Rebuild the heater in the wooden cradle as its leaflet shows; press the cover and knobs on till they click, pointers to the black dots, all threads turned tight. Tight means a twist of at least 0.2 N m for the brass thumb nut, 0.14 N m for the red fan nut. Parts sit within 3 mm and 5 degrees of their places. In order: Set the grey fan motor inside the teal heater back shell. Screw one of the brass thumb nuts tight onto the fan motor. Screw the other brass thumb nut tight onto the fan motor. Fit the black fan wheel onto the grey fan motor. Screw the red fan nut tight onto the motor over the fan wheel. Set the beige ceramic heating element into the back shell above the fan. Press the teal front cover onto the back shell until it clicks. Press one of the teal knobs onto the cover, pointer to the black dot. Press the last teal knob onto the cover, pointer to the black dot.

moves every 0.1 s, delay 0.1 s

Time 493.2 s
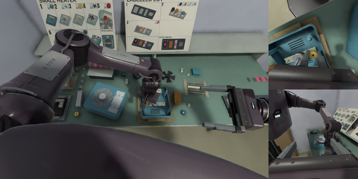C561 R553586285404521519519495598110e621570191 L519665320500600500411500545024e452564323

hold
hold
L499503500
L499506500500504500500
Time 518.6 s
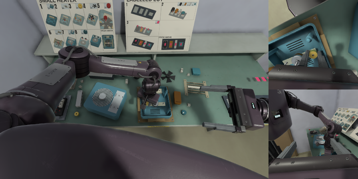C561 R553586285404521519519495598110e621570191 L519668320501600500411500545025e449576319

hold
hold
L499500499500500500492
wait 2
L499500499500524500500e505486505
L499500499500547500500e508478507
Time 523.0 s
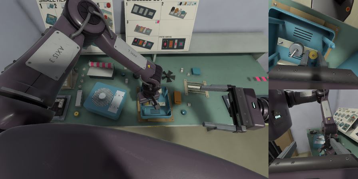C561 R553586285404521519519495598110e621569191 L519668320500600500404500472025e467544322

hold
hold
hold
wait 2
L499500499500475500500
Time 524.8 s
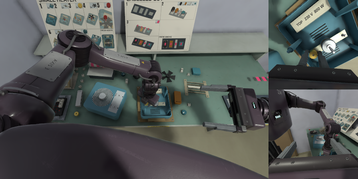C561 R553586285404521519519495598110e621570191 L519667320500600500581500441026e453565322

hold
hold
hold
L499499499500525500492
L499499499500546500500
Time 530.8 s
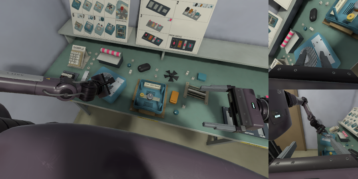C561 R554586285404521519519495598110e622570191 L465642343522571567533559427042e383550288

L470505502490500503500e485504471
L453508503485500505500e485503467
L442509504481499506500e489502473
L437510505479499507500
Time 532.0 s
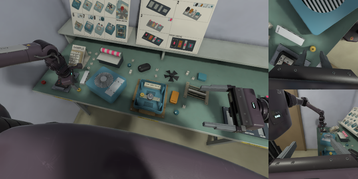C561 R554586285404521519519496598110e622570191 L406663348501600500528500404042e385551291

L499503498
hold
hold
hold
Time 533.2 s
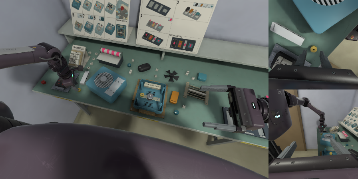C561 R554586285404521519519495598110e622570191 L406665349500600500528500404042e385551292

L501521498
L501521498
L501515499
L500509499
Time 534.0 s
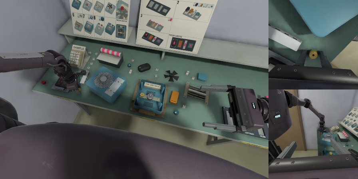C561 R554586285404521519519495598110e622570191 L406675348500600499528499404042e389555296

L500499499500501500492
hold
hold
hold
hold
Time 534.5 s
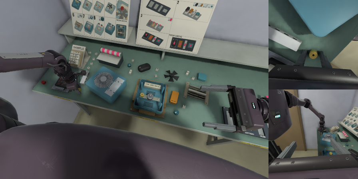C561 R554586285404521519519495598110e622570191 L406675348500600499527499404035e389555296

L500499499500500500492
hold
L500499499500500500492
hold
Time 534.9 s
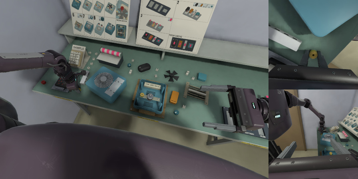C561 R554586285404521519519495598110e622570191 L406675348500600499527499404024e389555296

hold
hold
L500499499501500500492
hold
hold
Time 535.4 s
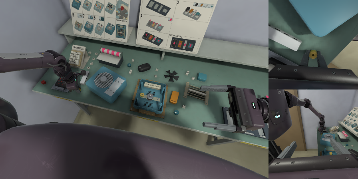C561 R554586285404521519519495598110e622570191 L406675348500600500527500404024e389555296

hold
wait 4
L503484498
L507468498501496500500
L516456499505480497500
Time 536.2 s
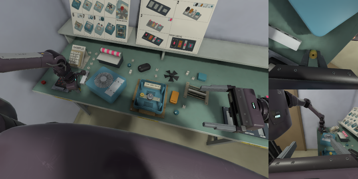C561 R554586285404521519519496598110e622570191 L407673348500600500527500404024e388554295

L526450498510464492500
L537453497512456489500
L547461496512453486500
L555474495511454482500
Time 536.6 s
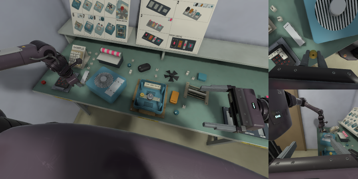C561 R554586285404521519519495598110e622570191 L418653348507599515568506427024e379551280

L560485495510455479500
L562492494508455477500
L562496494507457474500
L562497493507458471500
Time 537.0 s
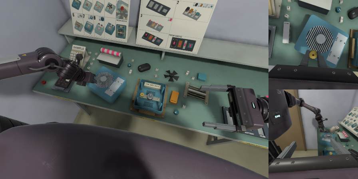C561 R554586285404521519519495598110e622570191 L447645346518590541598482496024e378552278

L561497492505459469500e515506529
L560498491499461470500
L557499492494463472500
L548501491489468479500
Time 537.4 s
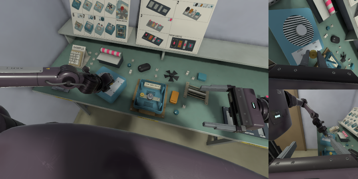C561 R554586285404521519519495598110e622570191 L473644343525578557567443549024e388556295

L537501492486474486500
L531500492484477489500
L532501491483475489500
L535501491483471490500
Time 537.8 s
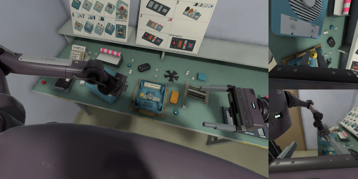C561 R554586285404521519519496598110e621570191 L488644340522583550533445577024e399560307

L537501491482469491500
L542500490481465491500
L547501487479460492500e566501521
L551502486479456494500e575482519
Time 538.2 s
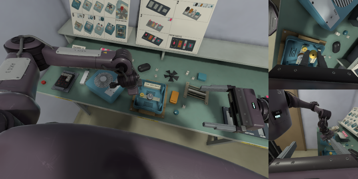C561 R554586285404521519519495598110e621570191 L505645336515593535484467593024e423566318

L552502486480454496500e576472512
L550507486481453499500e573477502
L546515488483453501500e567499492
L532521491488464502500e548515488
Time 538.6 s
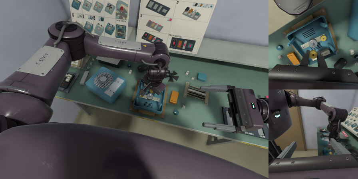C561 R553587284404521519519495598110e621570191 L531649330502600508419497559024e462559322

L515524495494481501500e525518490
L503518499498493500500e510512494
L498510499e504506497
L498504499
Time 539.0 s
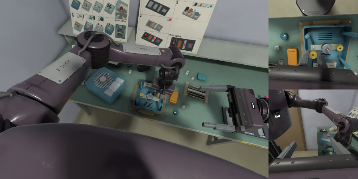C561 R553586285404521519519495598110e620570191 L537657328499600499407499536024e468564319

hold
hold
hold
hold
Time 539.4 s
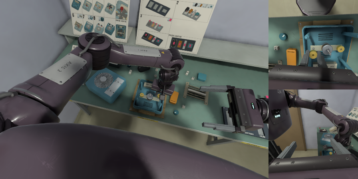C561 R553587285404521519519495598110e621570191 L537659328499600500407500536024e469565319

hold
L498499499
L497499499
hold
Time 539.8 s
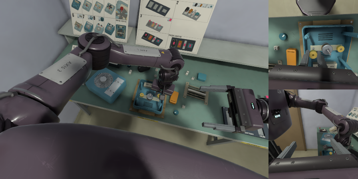C561 R553587285404521519519495598110e621570191 L537659328499600500407500536024e469565319

hold
hold
L499504499500499499500
L499509499
L499511500
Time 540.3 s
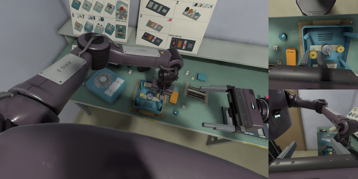C561 R553587285404521519519495598110e621570191 L537660328500600499406500535024e468566319

L500510500
L499507499
L499504499
L499503499
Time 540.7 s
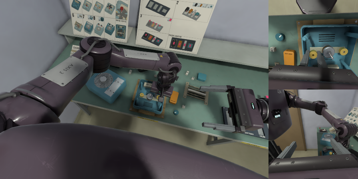C561 R553587285404521519519495598110e621570191 L537664328500600500406500535024e469568318

L499503499
L498502499
hold
hold
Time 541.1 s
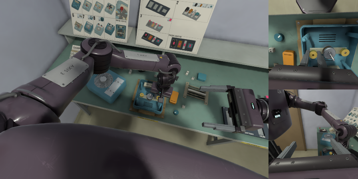C561 R553587285404521519519495598110e621570191 L537665328500600500406500535024e469568318

hold
L499503499
L499506499501504500500
L499504499501525500500
L498501499500547500500e508486501
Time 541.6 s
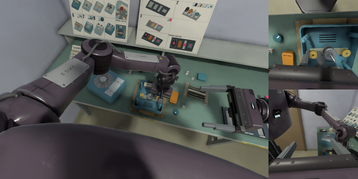C561 R553587285404521519519495598110e621570191 L537667328500600500409500542024e470568318

L498501499500557500500
L498501499500559500500
L498501499500559500500
L499501499500559500500e512482498
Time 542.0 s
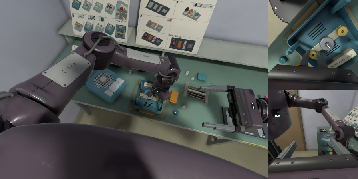C561 R553587285404521519519495598110e621570191 L537667328500600500462500592024e472563319

L499501499500559500500
L499501499501559500500
L499501499501559500500
L499501499500559500500e508494497
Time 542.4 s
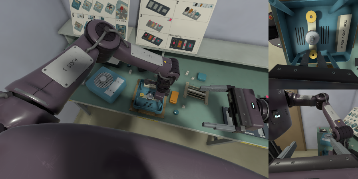C561 R553586285404521519519495598110e621570191 L537667328500600500548500588024e476555318

L499501499501559500500e503502499
L499501499501559500500e501504499
L499501499500559500500e501502498
L499501499500559500500e501504499
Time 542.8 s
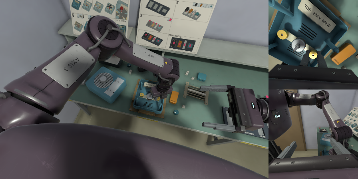C561 R553586285404521519519495598110e621570191 L537667328500600500600500506024e477553318

L499501499500559500500e502504499
L499501499500559499500e503501500
L499501499500559499500e504498499
L499501499500559500500e501502498
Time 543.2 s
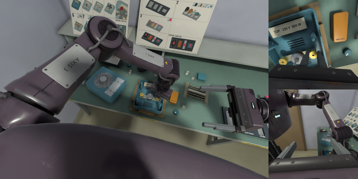C561 R553586285404521519519495598110e621570191 L537667329500600500575500433024e477553318

L498501499500559500500e501505500
L498501499500559499500e501503501
L498501499500559500500e503502499
L498501499500559500511e502503499
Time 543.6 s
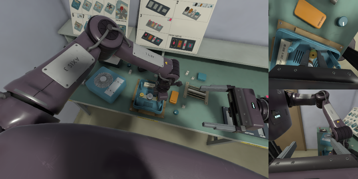C561 R553586285404521519519495598110e621570191 L537667328500600500483500401024e478553318

L498501499500559500500e501503499
L498501499500555500500
L498501499500534500500
hold
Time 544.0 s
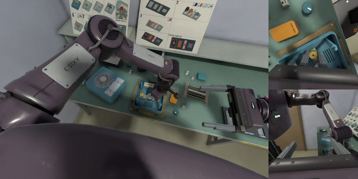C561 R553586285404521519519495598110e621570191 L537667328500600500420500440032e478552317

L499499499500502499500
hold
hold
hold
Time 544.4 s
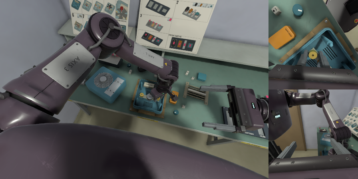C561 R553586285404521519519495598110e621570191 L537667328501600500414500449035e478551317

hold
hold
L500499499
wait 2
L499500499
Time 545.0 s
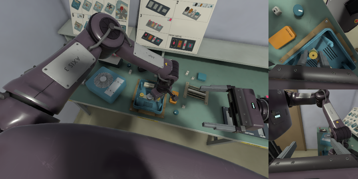C561 R553586285404521519519495598110e621570191 L537667328501600500414500449035e479551317

hold
L499499499
L499499499500496500500e500505500
L499499499500475500500e493518503
L499499499500453500500
L498500500500443500500
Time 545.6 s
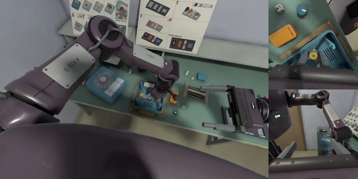C561 R553586285404521519519495598110e620570191 L538667328501600500423500436035e477554318

L498499500500441500500
L499499499500441500500
L499499499500442500500
L499500499500442500500
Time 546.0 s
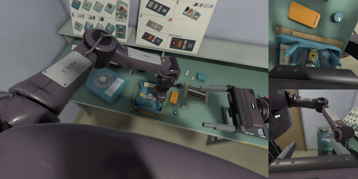C561 R553586285404521519519495598110e621570191 L538667328501600500513500401035e472565318

L498500499500442500500e498513498
L498499499500442500500
L499499499500441500500
L499500499500441500500
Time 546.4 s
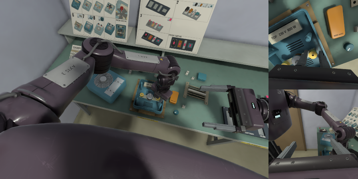C561 R553586285404521519519495598110e621570191 L537667328500600500585500447035e469571318

L499500499500441500500
L499499499500441500500
L498499500500442500500e502502498
L499499500500442500500e503498499
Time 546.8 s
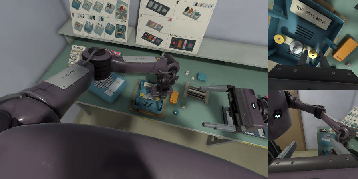C561 R553586285404521519519495598110e621570191 L537667328500600500597500524035e468576316

L500499499500442500500e503499499
L499500498500441500500e502498500
L499499499500441500500e501500499
L499499499500442499500e501501499
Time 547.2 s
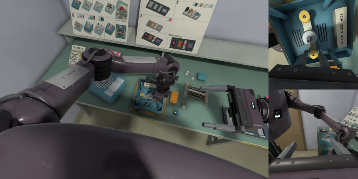C561 R553586285404521519519495598110e621570191 L537668328500600500542500591035e468575316

L498499499500442500500e502498500
L498499500499441500500e502501499
L499499500499441500492e502503498
L499499499500442500500e502500499
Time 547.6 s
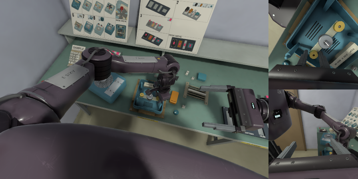C561 R553586285404521519519495598110e621570191 L537668328500600500446500584035e468576316

L499499499500446500500e502500499
L499499499500466500500
L499500499500488500500
L499500498500498499492
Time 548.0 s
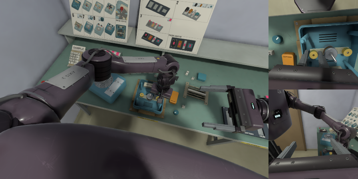C561 R553587285404521519519495598110e621570191 L537668328500600500407500536027e468576316

hold
hold
hold
L500499498500525500492
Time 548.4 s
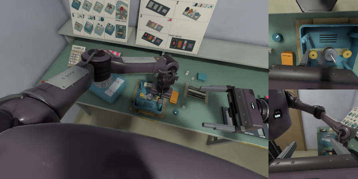C561 R553587284404521519519495598110e621570191 L537668328500600500406500535025e468577316

L500499498500550500500
L500499498500559500500e507483504
L500499498500560500500
L500500498500560500500
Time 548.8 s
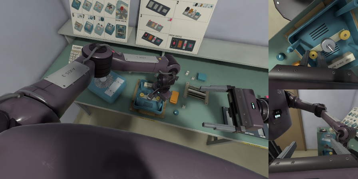C561 R553586284404521519519496598110e621570191 L538667328500600500451500587025e469572317

L500500498500559500500
L500500498500559500500e508484500
L500500498500559500500
L500500498500560500500
